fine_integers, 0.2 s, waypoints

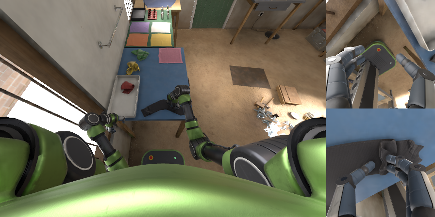R 513 -87 788, -7 -15 -99, -40 -90 16, 22, tips 0 -20 145, 12 19 147, -12 19 147. L 329 312 842, 0 0 -100, 71 -71 0, 65, tips 0 42 146, 12 -41 147, -12 -41 147. Base. Head 0 63. Camera 95 1 1575, 45 0 -89, 0 -100 0
51273,-8737,78774,29167,-6180,-492,2242,0,-2019,14543,1152,1922,14656,-1151,1945,14657,32947,31213,84201,28987,12041,-15,6516,0,4150,14584,1152,-4085,14651,-1151,-4066,14688,0,0,0,7,11007

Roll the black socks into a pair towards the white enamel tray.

51025,-9218,79012,29622,-6276,-319,2240,0,-1940,14540,1151,1849,14651,-1151,1958,14651,32983,31135,84211,29128,11841,-11,6576,0,4179,14585,1151,-4123,14653,-1152,-4021,14691,5,3,0,25,11003
